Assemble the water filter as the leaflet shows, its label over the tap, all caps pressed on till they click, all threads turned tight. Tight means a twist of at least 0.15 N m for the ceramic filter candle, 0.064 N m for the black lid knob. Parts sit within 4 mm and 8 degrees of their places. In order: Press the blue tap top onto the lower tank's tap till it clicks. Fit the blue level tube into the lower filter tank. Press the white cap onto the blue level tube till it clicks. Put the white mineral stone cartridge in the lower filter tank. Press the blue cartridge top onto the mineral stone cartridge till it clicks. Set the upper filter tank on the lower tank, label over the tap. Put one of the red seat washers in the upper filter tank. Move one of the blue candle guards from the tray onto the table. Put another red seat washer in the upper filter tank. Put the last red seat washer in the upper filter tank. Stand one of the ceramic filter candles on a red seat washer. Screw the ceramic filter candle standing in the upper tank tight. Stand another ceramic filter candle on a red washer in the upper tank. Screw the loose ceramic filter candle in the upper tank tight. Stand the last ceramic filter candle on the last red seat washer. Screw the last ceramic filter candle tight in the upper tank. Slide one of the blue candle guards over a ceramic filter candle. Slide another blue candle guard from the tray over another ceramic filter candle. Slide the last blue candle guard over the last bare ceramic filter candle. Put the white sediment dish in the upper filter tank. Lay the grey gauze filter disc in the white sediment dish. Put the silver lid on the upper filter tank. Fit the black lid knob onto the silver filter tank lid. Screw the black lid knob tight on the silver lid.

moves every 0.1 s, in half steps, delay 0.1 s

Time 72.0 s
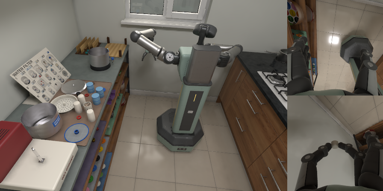C541 R652752686470591530429500430014t500483645i523578645m500515646r477584643e741673639 L522725673500600500600500498126t500576645i523426647m500426647r477426647e486637610

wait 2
R500494500 L502494499
R500488500e498490501 L502486499e502488503
R501480497e500482500 L501480497e502480503
R501474497e500476500 L501474497e502474503
R501470497e498472501 L501468497e502468503
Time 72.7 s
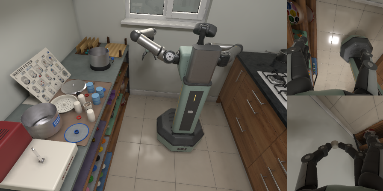C541 R652749686470591530429500430014t500483645i523578645m500515646r477584643e741671639 L522722673500600500600500498126t500576645i523426647m500426647r477426647e486635610

R500462500e498464501 L500462500e502462503
R502458499e498460501 L500458500e502460503
R501452497e500458500 L501452497e502458503
R501448497e500456500 L501446497e502454503
R501450497e498456501 L501450497e502454503
